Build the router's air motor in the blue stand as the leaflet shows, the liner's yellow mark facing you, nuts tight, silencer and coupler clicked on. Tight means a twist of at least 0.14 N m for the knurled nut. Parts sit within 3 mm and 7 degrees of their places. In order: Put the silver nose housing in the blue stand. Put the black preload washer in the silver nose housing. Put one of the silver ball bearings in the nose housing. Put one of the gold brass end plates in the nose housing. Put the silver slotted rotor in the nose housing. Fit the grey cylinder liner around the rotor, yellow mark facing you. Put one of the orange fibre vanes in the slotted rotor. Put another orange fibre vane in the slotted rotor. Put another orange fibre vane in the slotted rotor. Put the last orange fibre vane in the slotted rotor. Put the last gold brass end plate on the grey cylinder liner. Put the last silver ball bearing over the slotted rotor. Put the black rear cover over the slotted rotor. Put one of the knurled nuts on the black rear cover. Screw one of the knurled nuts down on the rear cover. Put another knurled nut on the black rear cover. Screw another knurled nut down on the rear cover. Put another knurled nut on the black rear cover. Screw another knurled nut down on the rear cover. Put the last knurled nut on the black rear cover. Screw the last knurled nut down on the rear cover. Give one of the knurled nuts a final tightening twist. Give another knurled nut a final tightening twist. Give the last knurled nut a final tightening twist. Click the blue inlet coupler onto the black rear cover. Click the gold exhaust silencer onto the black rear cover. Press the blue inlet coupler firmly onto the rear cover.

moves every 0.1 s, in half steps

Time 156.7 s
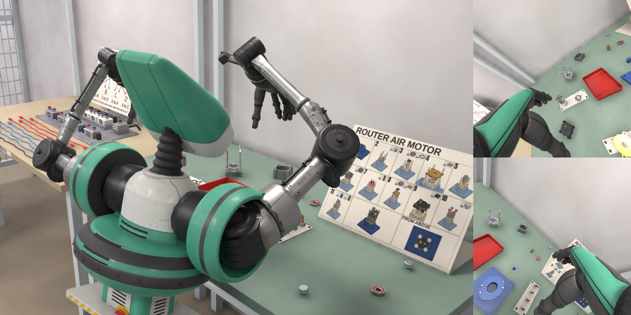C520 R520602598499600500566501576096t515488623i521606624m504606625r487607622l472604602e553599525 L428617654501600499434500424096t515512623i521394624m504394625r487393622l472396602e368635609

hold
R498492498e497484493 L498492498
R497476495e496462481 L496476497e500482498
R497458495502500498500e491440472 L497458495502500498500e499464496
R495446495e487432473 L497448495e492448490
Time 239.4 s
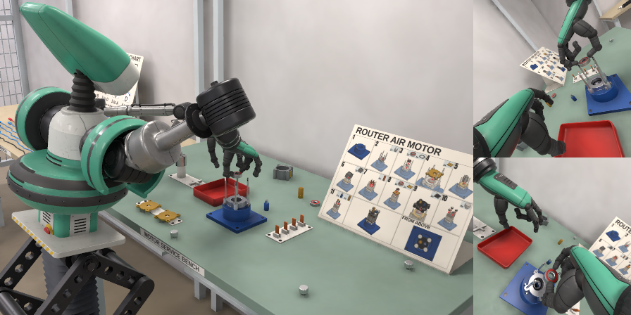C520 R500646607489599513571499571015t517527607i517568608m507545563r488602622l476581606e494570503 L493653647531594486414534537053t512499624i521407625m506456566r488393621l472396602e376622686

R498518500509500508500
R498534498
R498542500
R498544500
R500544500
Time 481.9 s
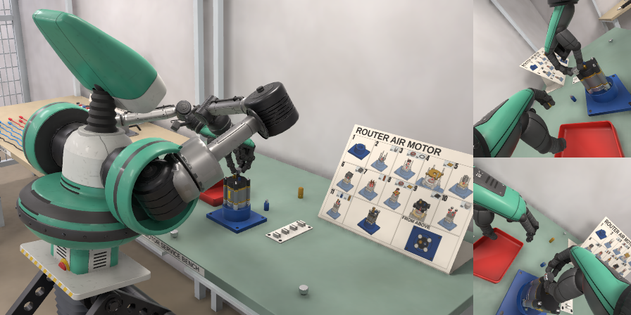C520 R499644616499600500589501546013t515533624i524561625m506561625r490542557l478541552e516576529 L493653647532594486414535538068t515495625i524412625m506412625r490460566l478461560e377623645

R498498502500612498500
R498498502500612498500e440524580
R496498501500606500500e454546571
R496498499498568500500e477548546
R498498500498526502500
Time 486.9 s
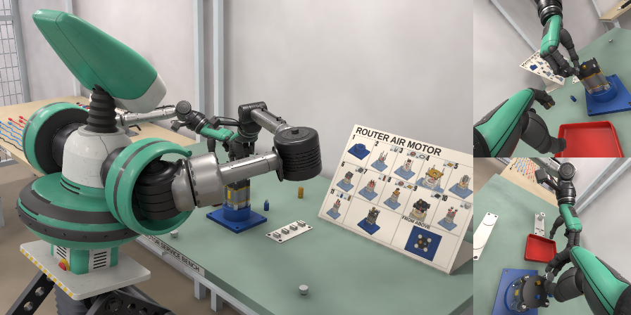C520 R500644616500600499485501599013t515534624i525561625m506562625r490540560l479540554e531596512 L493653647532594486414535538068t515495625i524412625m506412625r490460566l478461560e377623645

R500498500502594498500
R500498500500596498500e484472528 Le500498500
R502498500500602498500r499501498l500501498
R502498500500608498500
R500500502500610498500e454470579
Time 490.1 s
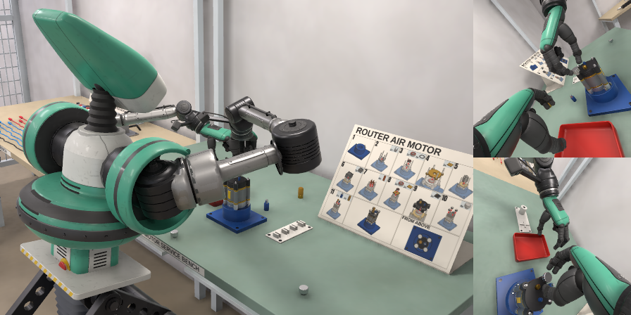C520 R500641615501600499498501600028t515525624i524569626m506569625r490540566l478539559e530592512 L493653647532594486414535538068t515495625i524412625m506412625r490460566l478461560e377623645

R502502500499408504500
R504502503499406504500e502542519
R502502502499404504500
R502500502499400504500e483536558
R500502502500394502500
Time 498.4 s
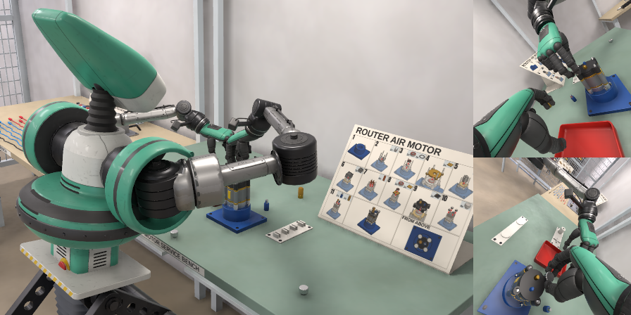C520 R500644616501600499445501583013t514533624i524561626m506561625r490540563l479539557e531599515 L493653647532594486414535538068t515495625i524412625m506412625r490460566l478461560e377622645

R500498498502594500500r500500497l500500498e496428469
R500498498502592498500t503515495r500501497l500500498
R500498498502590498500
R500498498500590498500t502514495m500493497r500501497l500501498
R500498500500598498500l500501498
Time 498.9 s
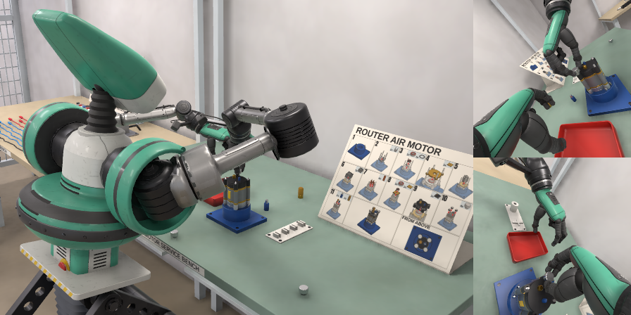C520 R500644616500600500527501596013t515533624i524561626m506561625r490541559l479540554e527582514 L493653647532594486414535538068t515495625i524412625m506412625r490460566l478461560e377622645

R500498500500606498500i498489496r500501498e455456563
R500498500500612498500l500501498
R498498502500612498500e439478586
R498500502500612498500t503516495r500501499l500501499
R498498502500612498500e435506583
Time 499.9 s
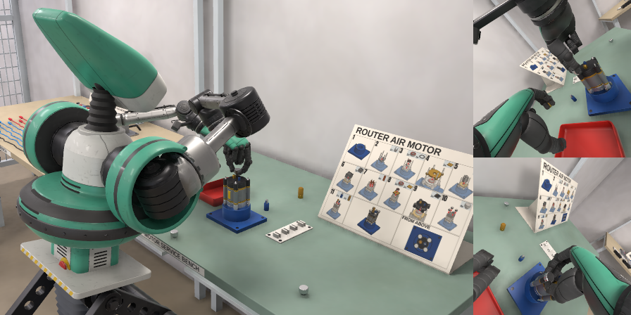C520 R499645616500600500589500455012t513533623i525560625m506561625r490543556l478542551e503584548 L493653647532594486414535538068t515495625i524412625m506412625r490460566l478461560e377622645

Rt506517494i497489496m500492496
R498498500t505514496i497491497m500493497
Rt502505499i499496499m500498499e504508501
R498496500t499500500i501500500m500501500e506512501
Rt499499500i500501500m500501500e506514503
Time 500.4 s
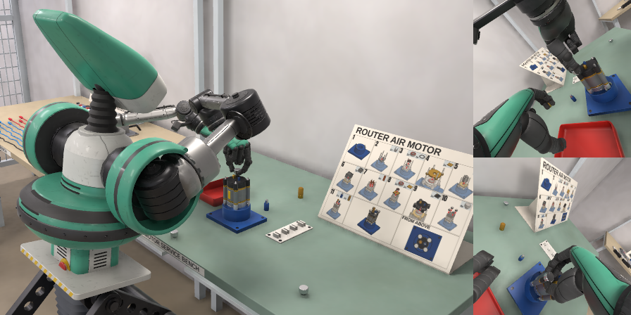C520 R499644616500600500589500455014t513532624i525561626m506561625r490543556l478542551e504585548 L493653647532594486414534538068t515495625i524412625m506412625r490460566l478461560e377622645

Rt500498500i500501500m500502500
Rt500497500i499502500m500502500e504516503
R500496500t500495500i500505499m500505500r500500501l500500501e506516501 Le500500500
Rt501495500i499507499m500507500r500500503l500499504e506514501
R500498498m500505500r500499504l500499503
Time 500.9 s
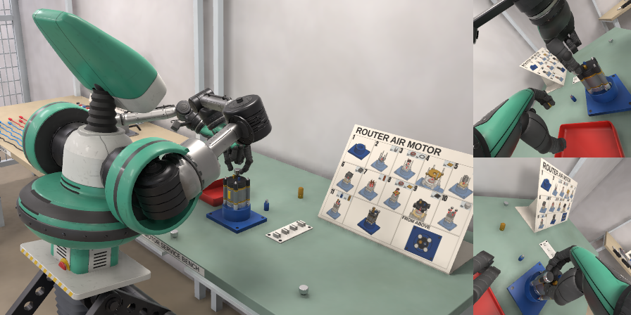C520 R499644616499600500589501455025t513527624i525567625m506567625r490543557l478541552e505588548 L493653647532594486414535538068t515495625i524412625m506412625r490460566l478461560e377622645

R498488498t502497501i499503500r500498507l501498505e502504500
R498474500r500499504l500500503
R500466500r499501503l500500503
R500466500i500499500r500500502l500500502e493478497
R500478500r500500502
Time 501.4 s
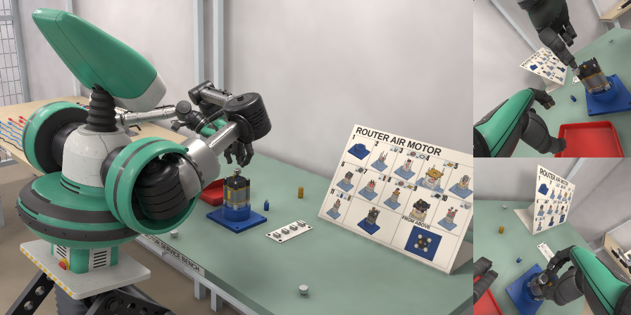C520 R499637616499600500589501455031t515524625i524570625m506570625r490542563l478540557e505586548 L493653647532594486414535538068t515495625i524412625m506412625r490460566l478461560e377622645

hold
Rr500499501l501500501
R500498500r500499501
hold
Rr500500501l500499501
R498498498500498500500t500498500i500502500m500502500
R486494487500482500500i500503500e505474483
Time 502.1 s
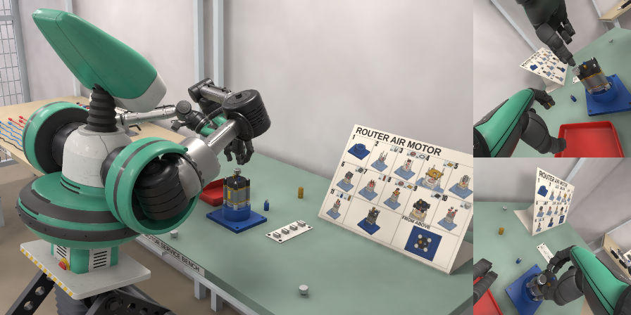C520 R499636616499600500590500455031t515524625i524569625m506570625r490540566l478539560e505585547 L493653647532594486414535538068t515495625i524412625m506412625r490460566l478461560e377622645

R472490476500464500500e506448469
R462496464500448500500i500501500e513442454
R457506459500436500500e526460448
R457514461498430502500e534482452
R462514466498430502500e536492452
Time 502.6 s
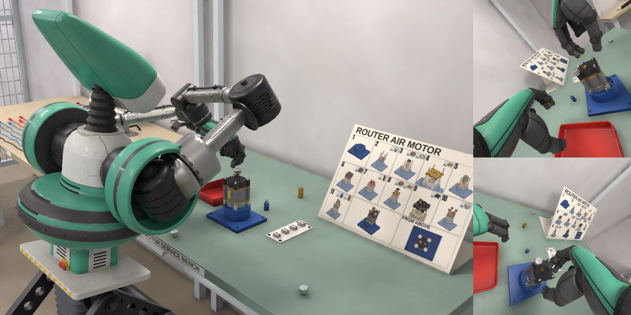C520 R488637607500600500600500505034t515522625i524572625m506572625r490540566l478539560e510574536 L493652647532594486414535538068t515495625i524412625m506412625r490460566l478461560e377622645

R465516469500430502500e536498452
R465516471500430502500e540508451
R466514473500430502500e542520453
R468516474500430502500
R470516474500430500500
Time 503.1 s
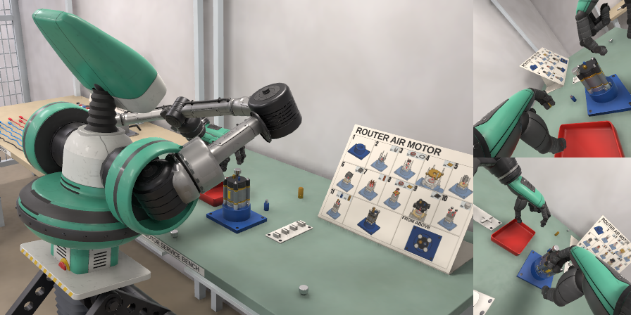C520 R479641599500600500575500566034t515522625i524572625m506572625r490540566l478539560e520577523 L493653647532594486414535538068t515495625i524412625m506412625r490460566l478461560e377622645

R470518474500430500500
R470518474500430502500
R470518474500430502500e529526446
R472518474500430502500e524528450
R472522474500430502500e521530453
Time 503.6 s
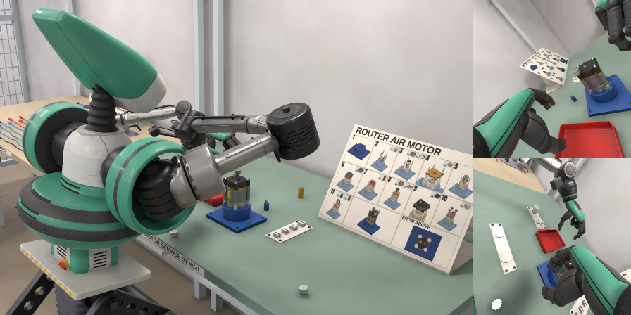C520 R471646592501600500517500599034t515522625i524572625m506572625r490540566l478539560e529584509 L493653647532594486414535538068t515495625i524412625m506412625r490460566l478461560e377622645

R472524474500430502500
R470524474498430502500
R470524474498430502500
R470528474500430502500
R470534474499430504500
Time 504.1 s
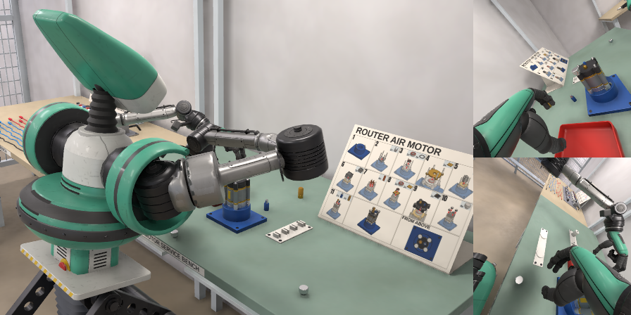C520 R463653585501600501452500588034t515522625i524572625m506572625r490540566l478539560e532593502 L493653647532594486414535538068t515495625i524412625m506412625r490460566l478461560e377622646

R470538474498430502500e506536511
R472546476498434502500e504540521
R476552479500440502500e501544525
R484548487500460502500
R495536495500482500500
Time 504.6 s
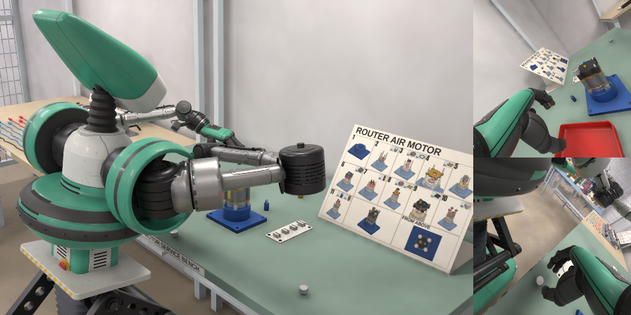C520 R456665580500600500413500550034t515522625i524572625m506572625r490540566l478539560e533604507 L493653647532594486414535538068t515495625i524412625m506412625r490460566l478461560e377622645

R500520498
R500506498
hold
hold
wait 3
R497512504
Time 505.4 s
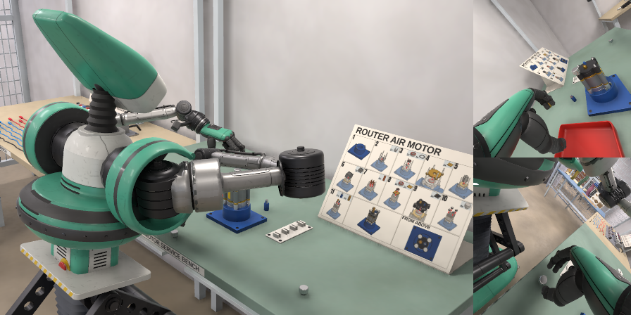C520 R457668579500600500412500548034t515522625i524572625m506572625r490540566l478539560e533605508 L493653647532594486414535538068t515495625i524412625m506412625r490460566l478461560e377622645

R497524506
R497528504
R500528500
R500524498
R500520500
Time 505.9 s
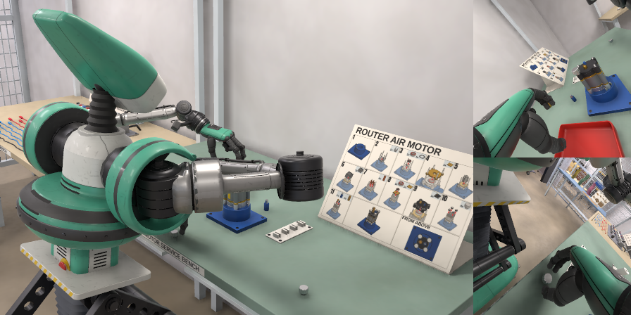C520 R456675580500600500412500548034t515522625i524572625m506572625r490540566l478539560e533609509 L493653647532594486414535538068t515495625i524412625m506412625r490460566l478461560e377622645

R500510500
hold
hold
Rt500507500i500495500m500494500
Rt500511500i500489500m500488500
Rt500506500i500489500
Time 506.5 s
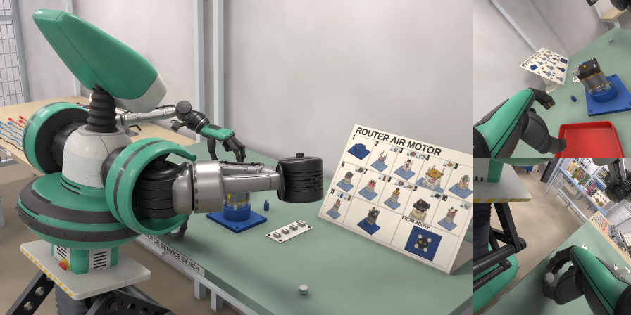C520 R456677580500600500412500548024t515528625i524567625m506566626r490540566l478539560e533609509 L493653647532594486414535538068t515495625i524412625m506412625r490460566l478461560e377622645

Rt500505500i500495500m500494500
Rt500503499m500499499
Rt501510497i499498499m500497498r500500498l501500498
Rt502516495i499494498m500494497r500500497
Rt502516494i499492497m500492496l501500497
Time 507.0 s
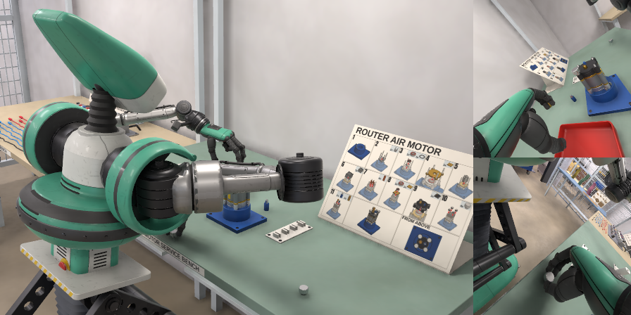C520 R456677580500600500412500548014t515533624i524563625m506561625r490540564l479539558e533609509 L493653647532594486414535538068t515495625i524412625m506412625r490460566l478461560e377622645

R498492500t501515495i499491497m500491496r500500497l501500497
R498480500r500500497
R500470500r500500497l501500498e500480498
R502464500r500500497l500500498
R500472500
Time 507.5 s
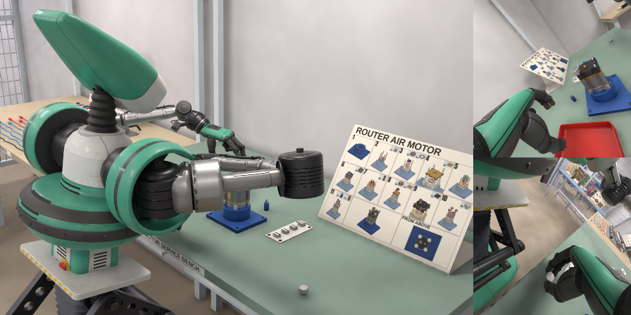C520 R456671580500600500412500548013t515533624i524562625m506561625r490540560l479539555e533606509 L493653647532594486414535538068t515495625i524412625m506412625r490460566l478461560e377623646

R500486500m499492497r500501497l500500498
hold
hold
Rt502515495r499501498l500501499
R504488503500504500500
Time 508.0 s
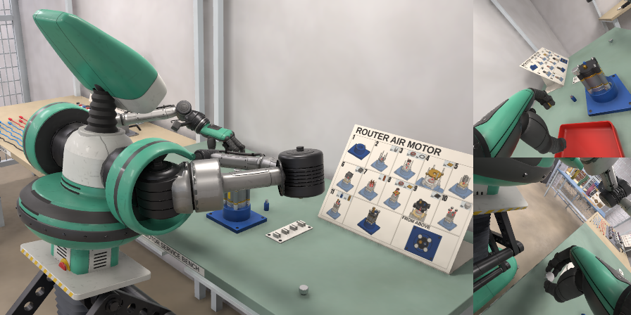C520 R456669580500600500412500548013t515533624i524562625m506561625r490541557l479540552e533606509 L493653647532594486414535538068t515495625i524412625m506412625r490460566l478461560e377622645

R509468504500510500500
R524450511500526500500
R545440521500548500500r500502499l500501499e501456462
R558440526500564500500e498450457
R560444528500570500500e495454464
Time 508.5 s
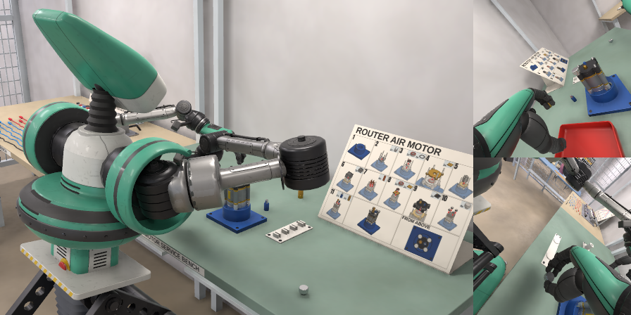C520 R467655585500600500438500579013t515533624i524562625m506561625r490543556l478541551e533597501 L493653647532594486414535538068t515495625i524412625m506412625r490460566l478461560e377622645

R558450527500572498500e495458471
R558454527500572498500e491460484
R558458527500574498500e491464494
R560458528500574498500e489464504
R564458529500572498500e488464510
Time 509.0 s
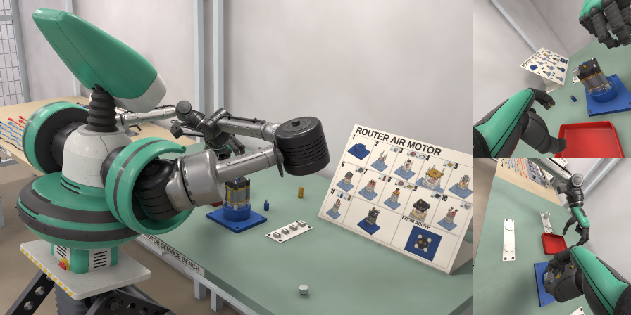C520 R483642592499600500502500600013t515533624i524562625m506561625r490543556l478541551e531587497 L493653647532594486414535538068t515495625i524412625m506412625r490460566l478461560e377622645

R569458532500572498500e486464518
R569466534498564498500e489474526
R565478531498552498500e492480523
R547500521500534498500e495490517
R520520510500514498500
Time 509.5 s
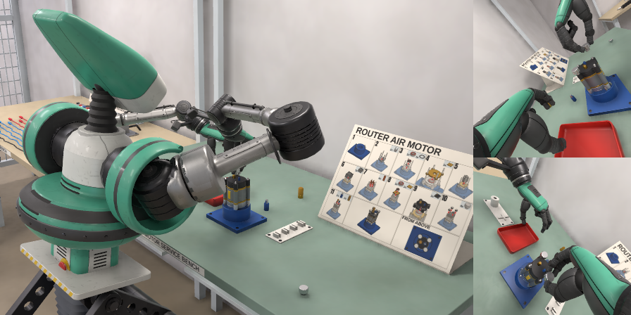C520 R499638600500600500547500588013t515533624i524562625m506561625r490543556l478541551e528581502 L493653647532594486414535538068t515495625i524412625m506412625r490460566l478461560e377622645

R504524501
hold
hold
R500500500
hold
R500500500500502500500
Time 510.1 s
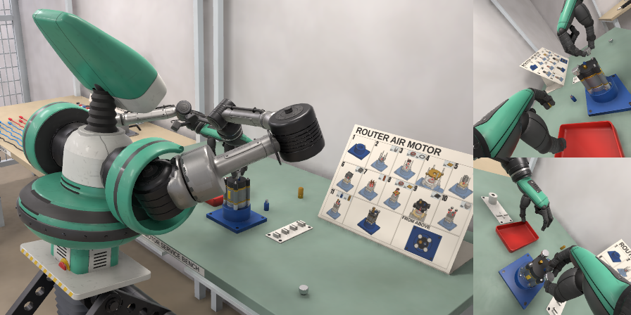C520 R499640600500600500547500588013t515533624i524562625m506561625r490543556l478541551e529582502 L493653647532594486414535538068t515495625i524412625m506412625r490460566l478461560e377622645

hold
hold
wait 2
R496508499
R494514499
R496512499
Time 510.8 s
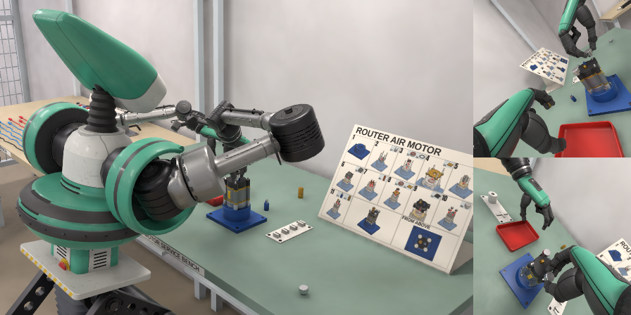C520 R498642600500600500548500588013t515533624i524562625m506561625r490543556l478541551e529582503 L493653647532594486414535538068t515495625i524412625m506412625r490460566l478461560e377622645

R498508500
R500506500
R500506498
hold
hold
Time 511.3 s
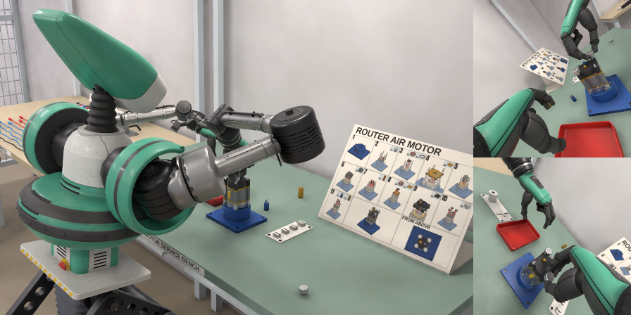C520 R498643599500600500548500588013t515533624i524561625m506560625r490543556l478541551e529583503 L493653647532594486414535538068t515495625i524412625m506412625r490460566l478461560e377622645

R500500500500538500500
R500500500500576500500e473470564
R500500502500590500500
R500502502498592498500
R500502500498594498500e457486583
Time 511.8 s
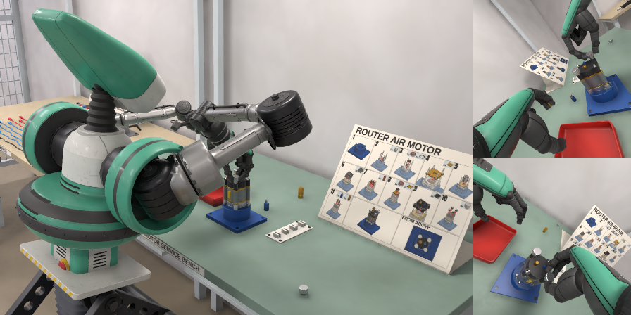C520 R498644600500600500590500543013t515533624i524561625m506560625r490543556l478541551e523578519 L493653647532594487414535538068t515495625i524412625m506412625r490460566l478461560e377622645

R500502500500594498500
R500502500500592500500
R500502500498590500500e455498563
R498502500498592500500e445480554
R498502500500586500500e449482545
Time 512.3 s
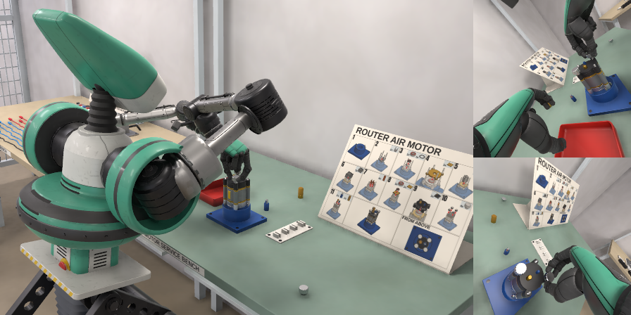C520 R498644600500600500591500458013t515533624i524561625m506560625r490543556l478541551e511576536 L493653647532594486414535538068t515495625i524412625m506412625r490460566l478461560e377622645

R498500500500552500500
R500500500500518500500
Ri498491497l500501500
hold
hold
hold
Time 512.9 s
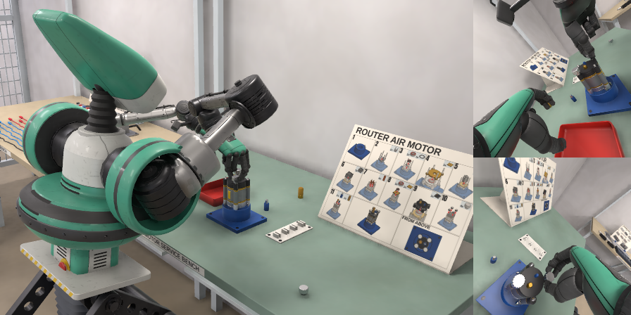C520 R497644600500600500578500438013t515533624i524561625m506560625r490543556l478542551e507575540 L493653647532594486414535538068t515495625i524412625m506412625r490460566l478461560e377622645

Rt501508498i499496499m500497499e494492501
Rt501500500i501500500m500499500
R498498500t500499500i500501500m500501500e490486500
R500496500500494500500t500498500i500502500m500502500e491482494
R502490498500456500500t500498500i499502500m500502500e502476478
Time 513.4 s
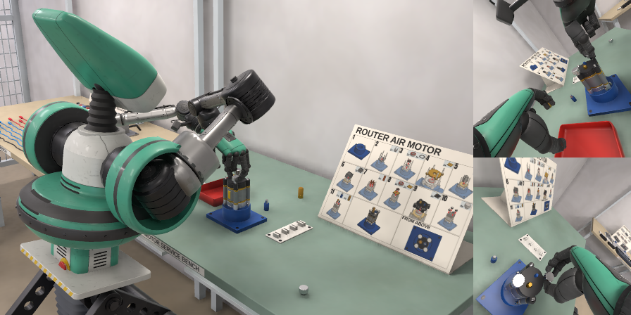C520 R497644600500600500580500439017t515531624i525563625m506562625r490543556l478542551e505572539 L493653647532594486414535538068t515495625i524412625m506412625r490460566l478461560e377622645

R502484498500416502500t500498500i500503500m500503500e526476452
R502486498500400502500t500495500i500504500m500506500r500498504l501498502e543486437
R503494496500396500500i500504500r500499503l500499503e546492429
R500500498500396500500i499503500r500498507l501498506
R500498500500396502500m501501500r500500504l500500504
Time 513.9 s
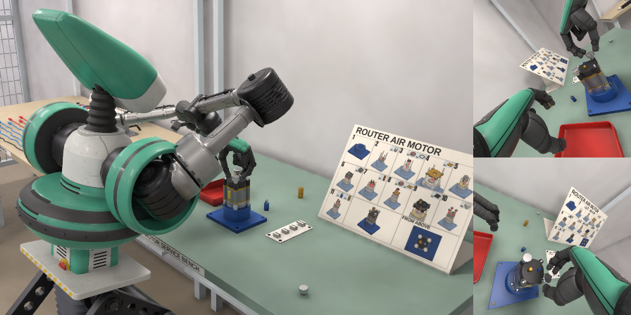C520 R498641600500600500597500525028t515525624i524568625m506568625r490542560l478540554e515569523 L493653647532594486414535538068t515495625i524412625m506412625r490460566l478461560e377622645

R500500500500396502500r500500504e550518410
R500500500502396502500r500500502l500500502
R500498498502396502500r500500502
R500500498500398502500e537546426
R500500500500404502500r500499501l501500501
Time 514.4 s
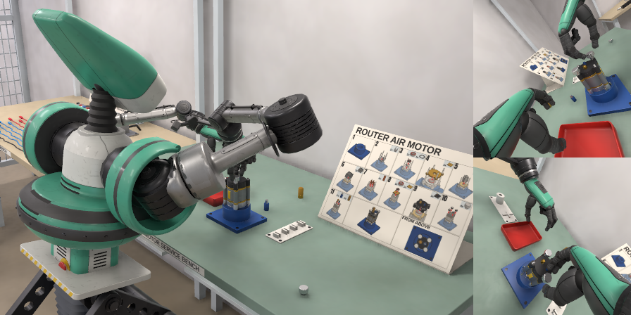C520 R498641599501600499533501595028t515525624i524569625m507568625r490542564l478540558e527578500 L493653647532594486414535538068t515495625i524412625m506412625r490460566l478461560e377622645

R502500502499410504500r500499501
R502500500499412504500e517544485
R502500500501416504500r500499501l500499501
R502500500501416504500
R502500500499406504500r500500501e510552543
